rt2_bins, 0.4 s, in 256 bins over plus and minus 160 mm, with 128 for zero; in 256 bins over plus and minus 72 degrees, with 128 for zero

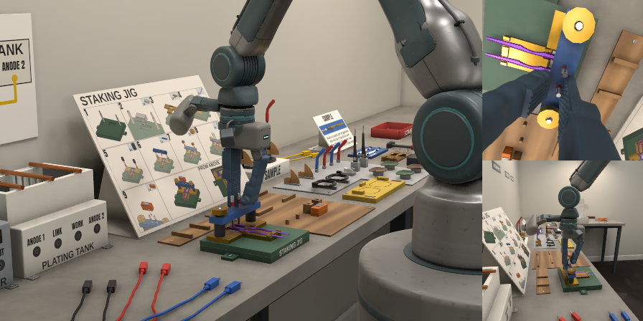R 513 69 74, 1 1 -100, 91 42 1, 15. Base. Camera -689 866 454, 81 -55 -21, -56 -83 -1

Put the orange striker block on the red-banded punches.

0 128 128 140 128 128 128 213 128 128 128
